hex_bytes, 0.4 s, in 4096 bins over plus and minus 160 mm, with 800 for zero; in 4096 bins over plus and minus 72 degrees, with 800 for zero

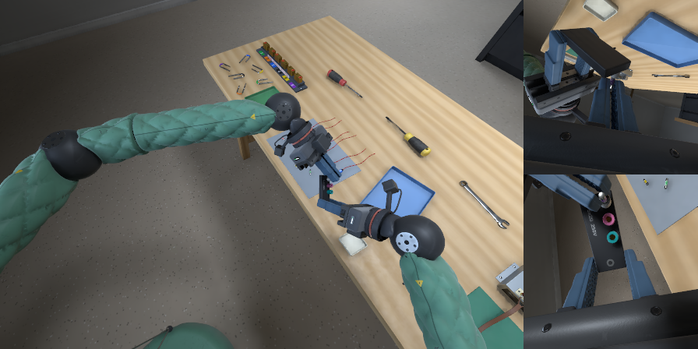R 146 566 250, -62 52 59, 76 59 27, 33. L 164 519 307, 64 58 -51, 57 9 82, 4. Camera 1526, -4 85 52, 100 4 0

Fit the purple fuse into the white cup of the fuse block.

800800800800800800FFF83D8007FA800800800FED
